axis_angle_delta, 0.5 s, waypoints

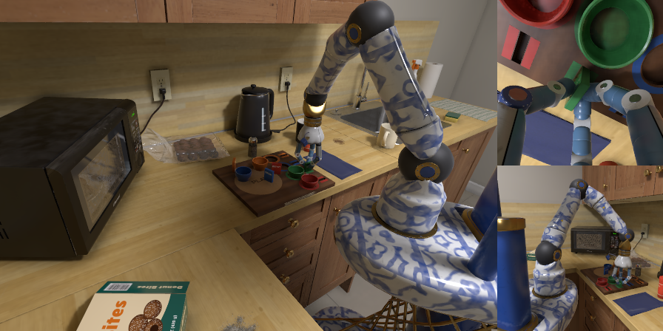R 312 -275 42, -5 5 -100, 70 -71 -7, 5, tips 0 -14 146, 6 6 144, -6 6 144. Base. Camera 363 668 543, 15 -86 -49, -98 -20 4

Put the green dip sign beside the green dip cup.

position: 0.0 0.0 -0.1; gripper: 1.5; thumb: 0.0 -0.5 0.0; index: 0.4 0.2 0.0; middle: -0.4 0.2 0.0
base: 0.0 0.0 0.0
